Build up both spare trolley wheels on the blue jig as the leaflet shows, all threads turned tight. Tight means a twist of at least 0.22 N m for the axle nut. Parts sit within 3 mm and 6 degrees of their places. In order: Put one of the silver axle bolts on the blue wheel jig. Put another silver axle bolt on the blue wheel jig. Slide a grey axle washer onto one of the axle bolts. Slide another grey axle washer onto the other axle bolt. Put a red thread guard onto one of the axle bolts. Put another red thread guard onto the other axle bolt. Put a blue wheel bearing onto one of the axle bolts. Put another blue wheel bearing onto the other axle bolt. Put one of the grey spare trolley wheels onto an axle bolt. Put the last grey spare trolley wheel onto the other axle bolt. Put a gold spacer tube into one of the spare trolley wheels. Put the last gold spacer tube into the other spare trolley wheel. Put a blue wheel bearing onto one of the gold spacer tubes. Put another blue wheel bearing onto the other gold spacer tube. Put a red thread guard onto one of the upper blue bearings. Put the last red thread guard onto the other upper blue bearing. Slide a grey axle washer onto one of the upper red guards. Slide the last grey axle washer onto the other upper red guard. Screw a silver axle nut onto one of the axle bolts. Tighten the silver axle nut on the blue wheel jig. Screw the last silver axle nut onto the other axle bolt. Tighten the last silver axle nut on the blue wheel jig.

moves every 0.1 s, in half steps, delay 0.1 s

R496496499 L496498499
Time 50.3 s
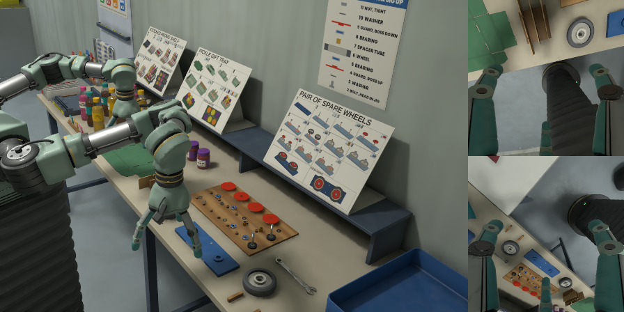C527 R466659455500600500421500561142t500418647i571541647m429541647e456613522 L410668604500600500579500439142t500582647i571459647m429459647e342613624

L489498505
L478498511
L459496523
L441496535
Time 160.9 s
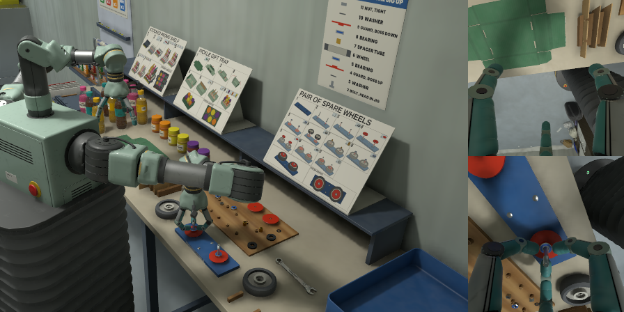C527 R472722550500600500409500542025t500480633i518510633m482510633e508644494 L391668650500600500584500446142t500582647i571459647m429459647e321614650

R498424500
R496430497e500466500
R496454499e502474502
hold
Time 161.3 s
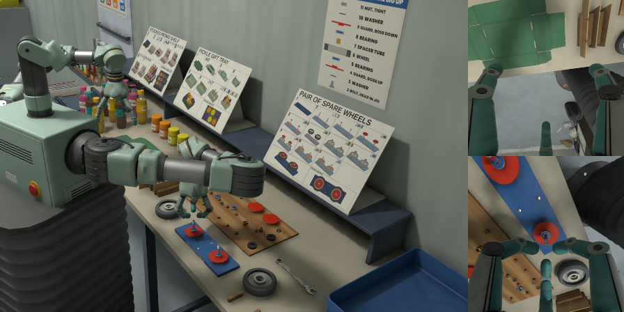C527 R471709550500600500409500542025t500480633i518510633m482510633e508639492 L391667650500600500584500446142t500582647i571459647m429459647e321614650

hold
hold
R490498513t500499500i501501500m499501500
R481498524t500490500i508505500m492505500
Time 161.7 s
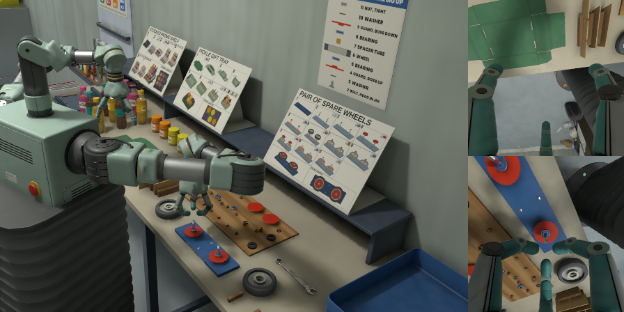C527 R472708550500600500409500542025t500480633i518510633m482510633e508637492 L391668650500600500584500446142t500582647i571459647m429459647e321614650

R473498533t500486504i516509508m485509508
R471498535t500482511i520512513m480511513
R471498535500502500500t500473513i523514512m477513512
R472498533t500474508i524514506m476514506
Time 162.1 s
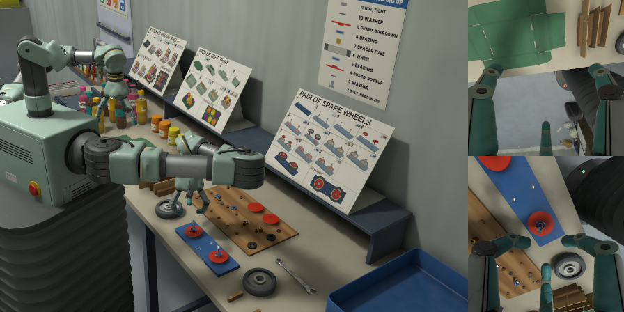C527 R467708556500600500409500542063t500462641i535520643m465520643e509638500 L391668650500600500584500446142t500582647i571459647m429459647e321614650

R472496533t500478503i518510502m482510502
R472496533
R471498535t500494500
R473498535500502500500
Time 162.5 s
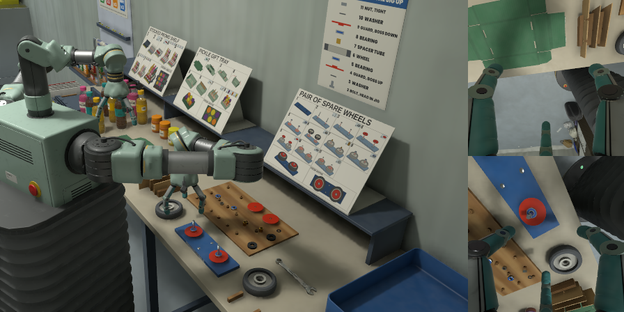C527 R463708563500600500410500543112t500436647i555532647m445532647e509639510 L391668650500600500584500446142t500582647i571459647m429459647e321614650

R473498535
R473498533
R472498533
R473498533
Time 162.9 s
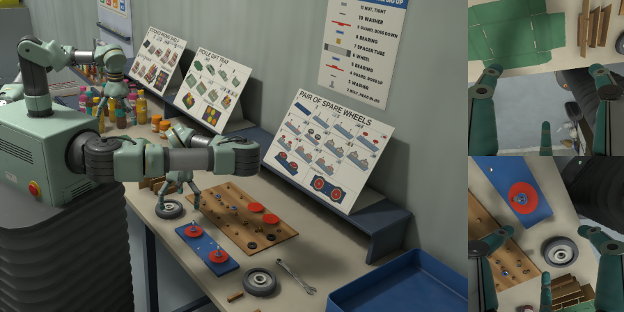C527 R458708569500600500410500543113t500435647i556532647m444532647e508640519 L391668650500600500584500446142t500582647i571459647m429459647e321614650

R473498533
R473502533500502500500e485502551
R473506533e486502549
R474510531
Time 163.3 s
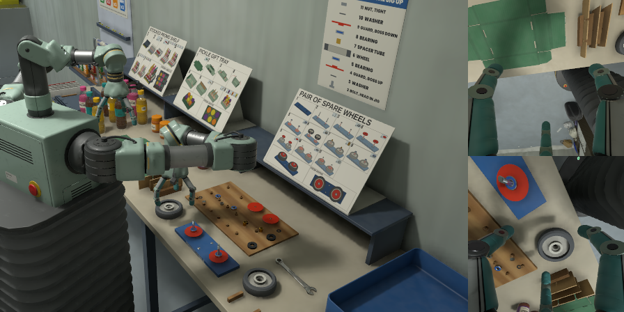C527 R453709575500600499410500544113t500435647i556532647m444532647e505640528 L391668650500600500584500446142t500582647i571459647m429459647e321614650

R476516527
R478522525
R481528522
R483532520502502498500
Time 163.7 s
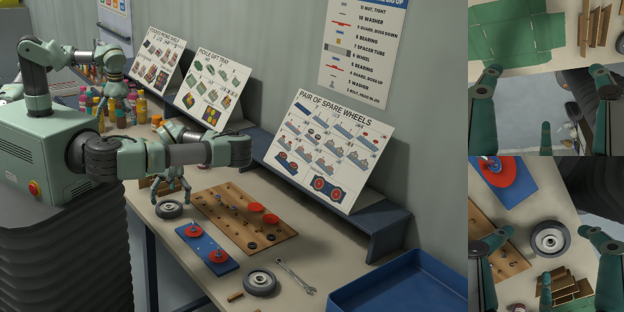C527 R449712581500600499410500544113t500435647i556532647m444532647e503642536 L391668650500600500584500446142t500582647i571459647m429459647e321614650

R486530514
R489526511
R493514505500500500500
hold
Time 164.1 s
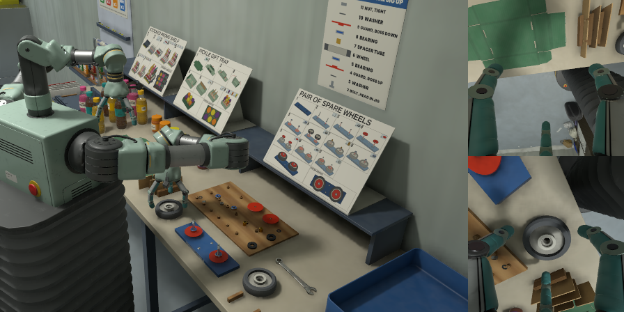C527 R447718584501600500411501545113t500435647i556532647m444532647e501646540 L391668650500600500584500446142t500582647i571459647m429459647e321614650

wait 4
R500498498
hold
hold
R500506498
R498516498
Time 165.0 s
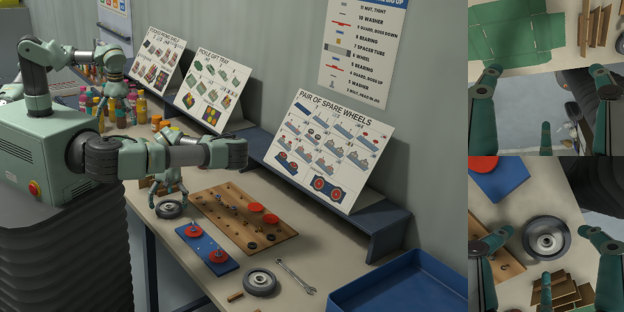C527 R447718584500600500411501545113t500435647i556532647m444532647e500647541 L391668650500600500584500446142t500582647i571459647m429459647e321614650

R498524498
R498524500
R500524498
R500524498
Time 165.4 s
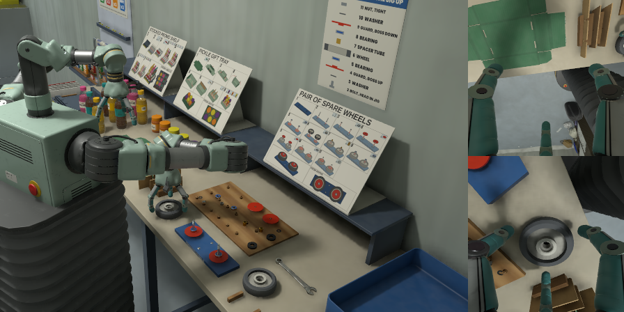C527 R447723584500600500411501545113t500435647i556532647m444532647e500650541 L391668650500600500584500446142t500582647i571459647m429459647e321614650

R500518498
R498512498
R498504498502500502500
hold
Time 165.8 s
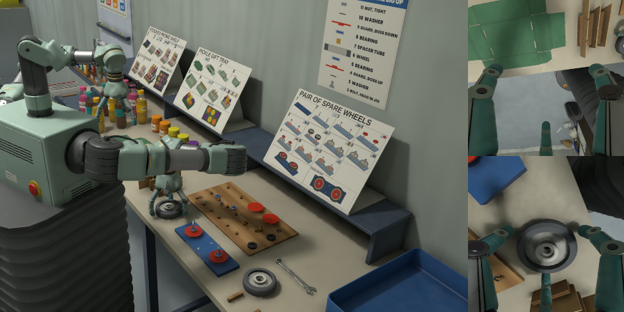C527 R447726584500600500411501545113t500435647i556532647m444532647e500652540 L391668650500600500584500446142t500582647i571459647m429459647e321614650

hold
hold
Rt500506500i496498500m504498500
hold
hold
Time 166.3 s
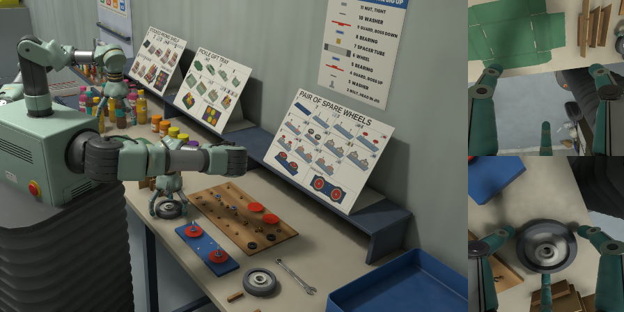C527 R447726584499600500411499545109t500438647i554531647m446531647e500653540 L391668650500600500584500446142t500582647i571459647m429459647e321614650

Ri496498500m504498500
Ri496498500m504498500
Rt500501500i496498500m504498500
Rt500503500i496498500m504498500
Rt500503500i496498500m504498500
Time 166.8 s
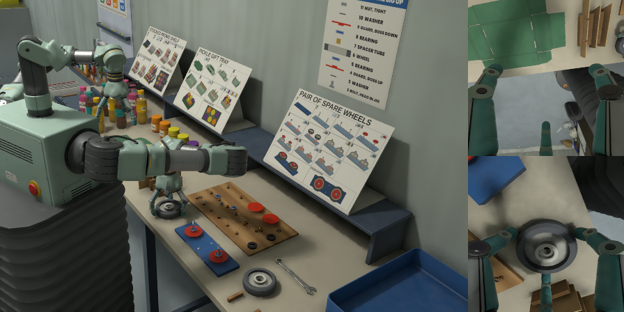C527 R447726584499600500411499545099t500442647i549529647m451529647e500653540 L391668650500600500584500446142t500582647i571459647m429459647e321614650

Rt500503500i501500500m499500500
Rt500503500m499500500
Rt500499500
Rt500505500i491495500m509495500
Rt500512500i482490499m518490499
Rt500518499i476486497m524486497
R498494498
R498488498t500516498
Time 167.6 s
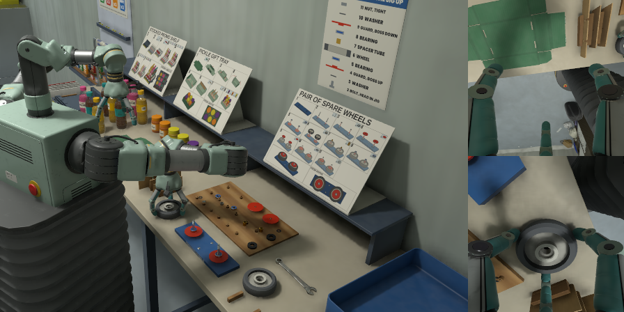C527 R447726584499600500411499545094t500446647i548527647m452527647e500653540 L391668650500600500584500446142t500582647i571459647m429459647e321614650

R498478498
R498466498
R498454498
R500442498
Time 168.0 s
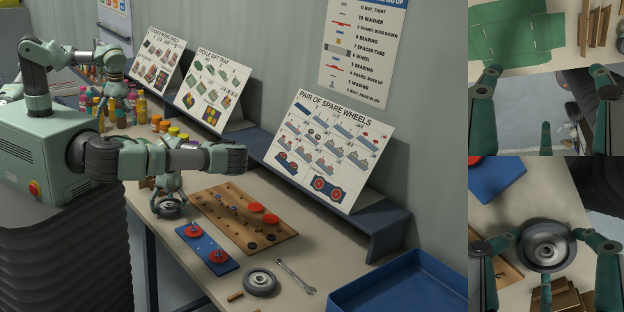C527 R447723584499600500411499545093t500446647i548527647m452527647e500651540 L391668650500600500584500446142t500582647i571459647m429459647e321614650

R507434491
R518428472
R533438450e523452447
R548460430
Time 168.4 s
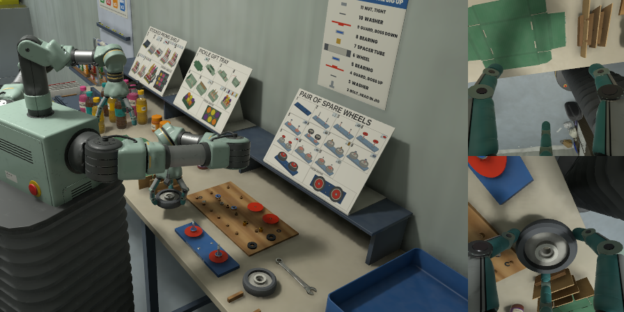C527 R448713583499600500411499545093t500446647i548527647m452527647e502644538 L391668651500600500584500446142t500582647i571459647m429459647e321614650

R557482417
R562494411
R562498413
R562500415
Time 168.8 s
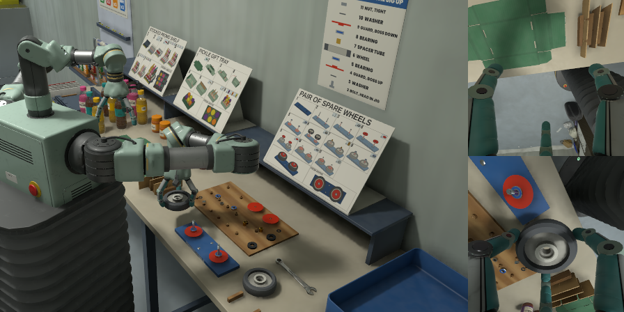C527 R458708569499600501411499545093t500446647i548527647m452527647e508639520 L391668650500600500584500446142t500582647i571459647m429459647e321614650

R555498422
R545498433
R533498450
R523498467
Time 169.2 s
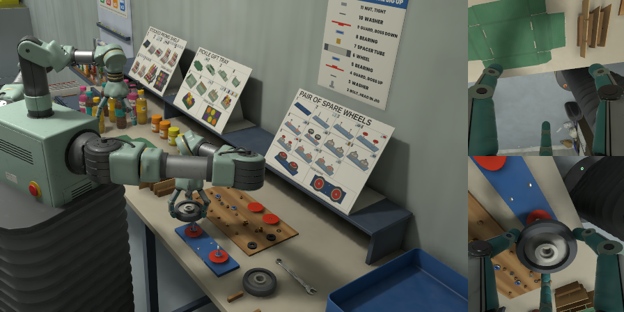C527 R469708555499600501411499545093t500446647i548527647m452527647e509639498 L391668650500600500584500446142t500582647i571459647m429459647e321614650

R513496481
R503496490498500498500
hold
hold
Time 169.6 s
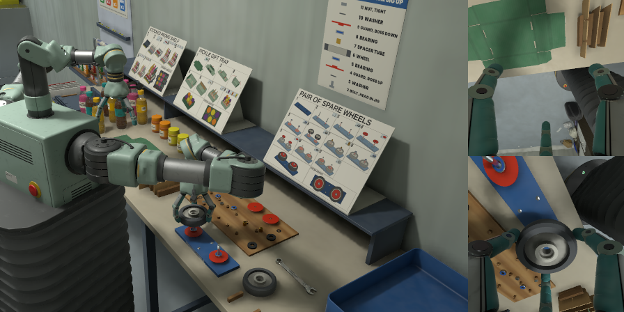C527 R472708550499600500411499545093t500446647i548527647m452527647e508638491 L391668650500600500584500446142t500582647i571459647m429459647e321614650

R498496500
hold
hold
Rm523488496
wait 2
R496498501
R496500501
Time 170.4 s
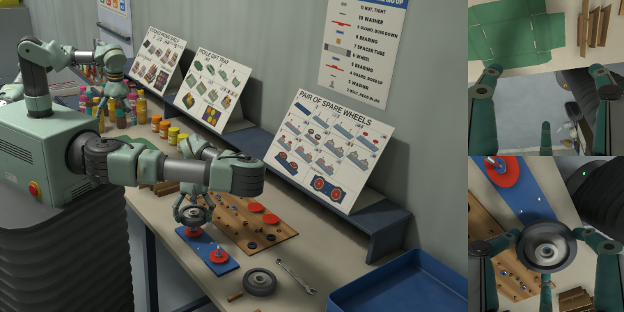C527 R472708550500600500411500545093t500446647i548527647m453527647e508638491 L391668650500600500584500446142t500582647i571459647m429459647e321614650

R498502502
R498502500e501498504
R498504500e501496506
R498502500
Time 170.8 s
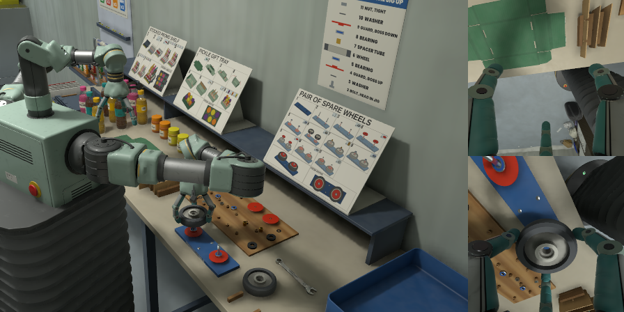C527 R472709551500600500411500545093t500446647i548527647m453527647e508639492 L391668650500600500584500446142t500582647i571459647m429459647e321614650

R498504500
R498506498
R496510497
R496510497
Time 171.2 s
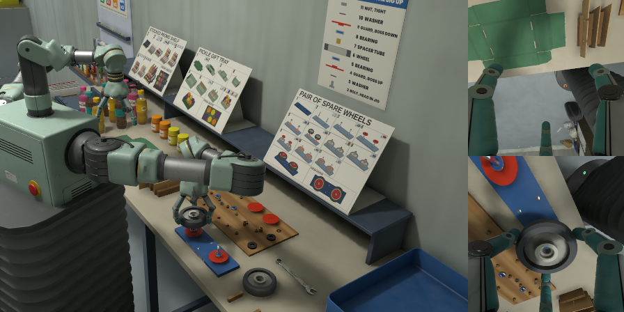C527 R472710551500600500411500545093t500446647i548527647m453527647e508638492 L391668650500600500584500446142t500582647i571459647m429459647e321614650

R496510499
R498510500
R498510500
R498510500
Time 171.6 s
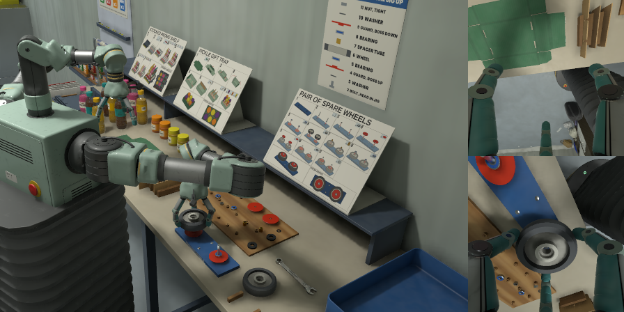C527 R472713551500600500411500545093t500446647i548527647m453527647e508640493 L391668650500600500584500446142t500582647i571459647m429459647e321614650

R498510498i476488497m522488497
R498510498
R498510498
R498510500
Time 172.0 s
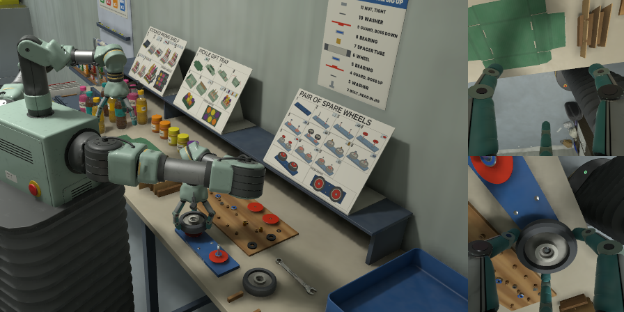C527 R472716551500600500411500545093t500446647i548527647m453527647e508641493 L391668650500600500584500446142t500582647i571459647m429459647e321614650

R496510499
R496510499
R498510498
R498510498
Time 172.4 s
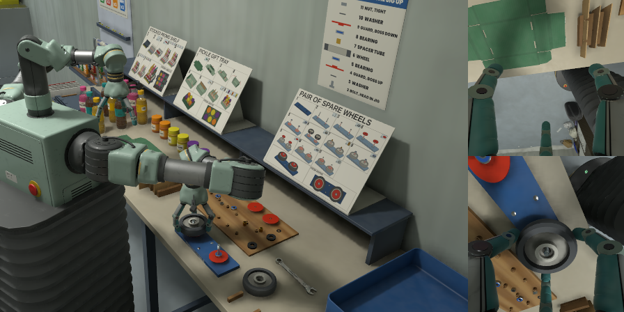C527 R472718551500600500411500545093t500446647i548527647m453527647e508642493 L391668650500600500584500446142t500582647i571459647m429459647e321614650

R498508498
R498504500
R498502500
hold
